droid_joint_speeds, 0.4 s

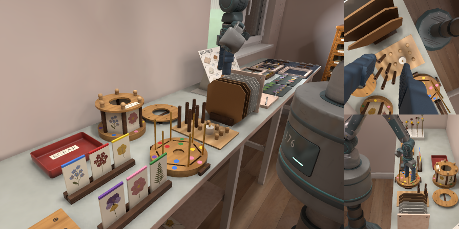R joints 58 25 123 -1 32 -59, 262 -373 272, -1 0 -100, -2 100 0, 48. Torso joints 342. Base. Camera 530 488 496, -6 -90 -43, -100 6 2

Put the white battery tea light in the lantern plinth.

[-0.30, 0.31, 0.08, 0.03, -0.40, 0.23, 0.47, 0.000, 0.000, 0.000, 0.000]
